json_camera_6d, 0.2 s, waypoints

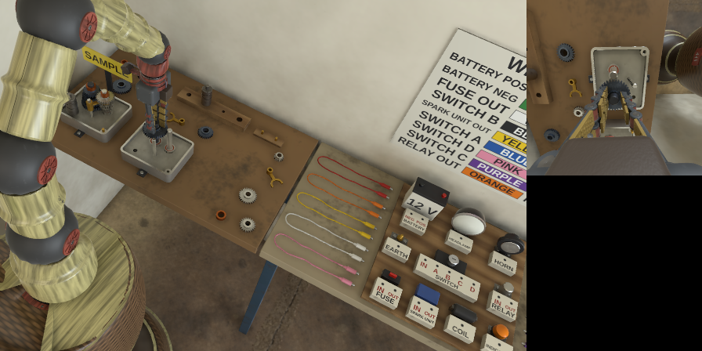R -307 -148 1340, -16 56 81, -41 71 -57, 25. Base. Camera 1169, 16 -56 -81
{"arm": {"position": [-0.307, -0.148, 1.340], "rotation": [0.898, 0.425, -0.116, -0.410, 0.709, -0.574], "gripper": 0.025}, "base": [0.000, 0.000, 0.000]}

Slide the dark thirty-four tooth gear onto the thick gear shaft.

{"arm": {"position": [-0.310, -0.138, 1.355], "rotation": [0.898, 0.425, -0.116, -0.410, 0.709, -0.573], "gripper": 0.000}, "base": [0.000, 0.000, 0.000]}
